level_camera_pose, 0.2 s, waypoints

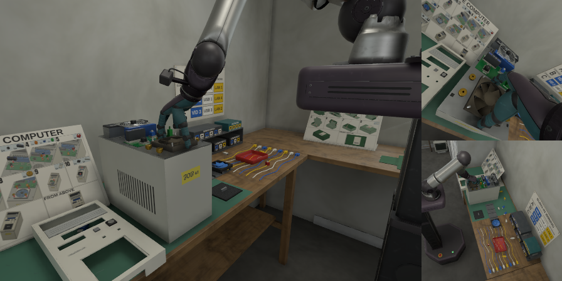R -102 166 615, 0 100 0, -76 0 65, 95, tips 15 -9 124, 24 101 125, 6 102 125, -10 40 66, -21 40 59. Base. Camera 422, 0 26 97, 100 0 0
R474541404500600500424500565095t500500500i500500500m500500500r500500500l500500500 B500500500

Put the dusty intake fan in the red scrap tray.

R475541404500600500424500565086t500507500i500495500m500494500
